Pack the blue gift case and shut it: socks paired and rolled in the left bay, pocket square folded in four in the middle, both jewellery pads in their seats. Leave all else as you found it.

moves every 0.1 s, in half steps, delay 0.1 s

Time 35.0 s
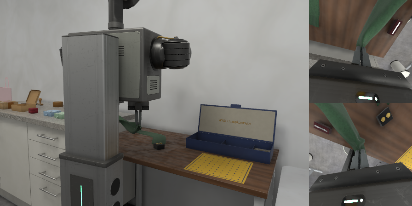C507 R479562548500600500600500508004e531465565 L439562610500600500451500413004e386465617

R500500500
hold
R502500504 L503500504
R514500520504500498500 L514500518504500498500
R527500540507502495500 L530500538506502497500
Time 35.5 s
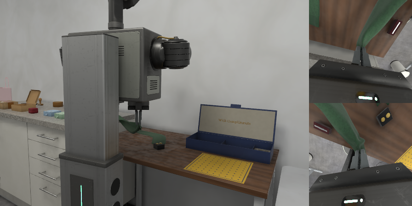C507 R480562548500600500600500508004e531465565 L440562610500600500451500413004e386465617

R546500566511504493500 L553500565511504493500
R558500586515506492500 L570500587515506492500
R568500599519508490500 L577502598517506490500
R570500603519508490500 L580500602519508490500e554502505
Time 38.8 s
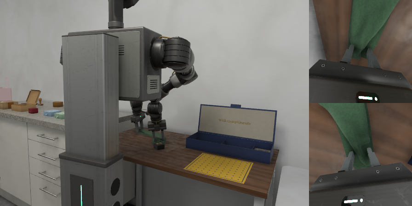C507 R509597596513597521599488495040e544493562 L475597660513597520443524422040e426495614

hold
R500488496 L500488498
R501474492498500502500 L500476498500498498500
R505460476491500505500 L500468500
R508456455483500510490 L500466498498498496500
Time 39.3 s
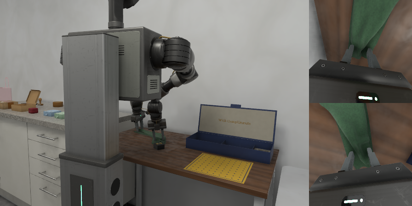C507 R509595595513597521599488495040e545491562 L476595660514597520443525421040e425493614

R510476435474500515500 L503456492497498494500
R509502427470500518500 L506446485495496489540
R506524434476500515500 L507442479495494487540
R502534450487500508500 L507446473494494485540
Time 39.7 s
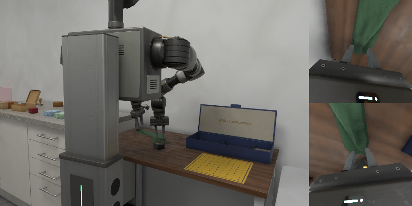C507 R510590586505599508600495496030e554487559 L476588659517597520445526420040e419487617

R501532462 L509460459492494483540
R500526466 L513474445488492480500
R500514466 L514482433486492480500
R498506466 L514486431487492478500
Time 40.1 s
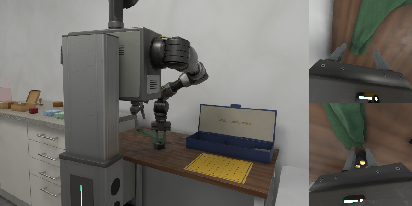C507 R511596576500600500600500496030e558493557 L478578650528595516453528416085e408483619

R500500468 L514490431489492478500
R498500468 L517494430489492478500
R498498469 L515496429488492480500
R500498470 L515496429488492480500
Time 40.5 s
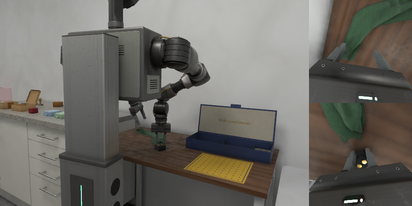C507 R511597569500600500600500496030e560494556 L481576637540591510462527411085e398485618

R501500476 L516496431489492478500
R500498484 L515496429487492478500
R498480496e502480504 L514496431487492478500
R501454508500502500500e501458508 L514494431489494478500
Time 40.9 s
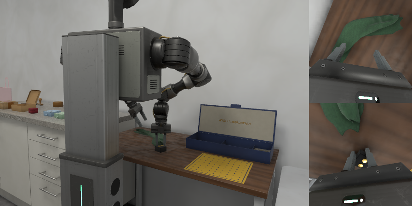C507 R511597564500600500600500497030e561495555 L484575622552585505471524407085e390491617

R509422525500508502500 L514496431489494478500
R521400541502520502540 L514494431489492478500
R541396559503542504540 L517496430489492478500
R556408571505560507540 L518498432488492480500
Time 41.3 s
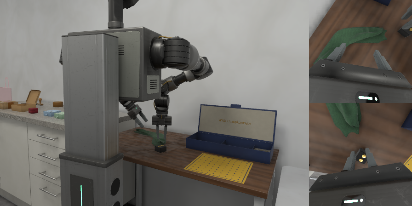C507 R512583569499600501600501490030e564483555 L487574609564577502479520404085e384498614

R571418581505572509540 L520500432487492478500e484544482
R576426584507576509500 L524502436487492478500
R578430586507578509500 L529512445488494480500
R576430588507580509500 L535522458490494483500
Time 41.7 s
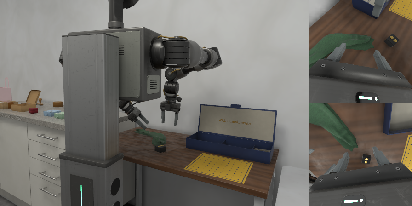C507 R525566584495600506585507447075e575472549 L491574595574567500487514402085e381506611

R576430586507580509500e523466481 L540530467490496483500
R575432582507576509500e514464486 L542532473490496485500
R558446566507560507500 L537528480492496487500
R541462545505540505500 L528524489495498491500
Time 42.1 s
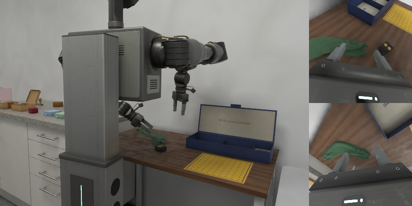C507 R541552601494599513544515411075e580465545 L499579588582558498492508401085e384518606

R521480523502522502500 L521520496497498494500
L518518498497500496500
L512510499
hold
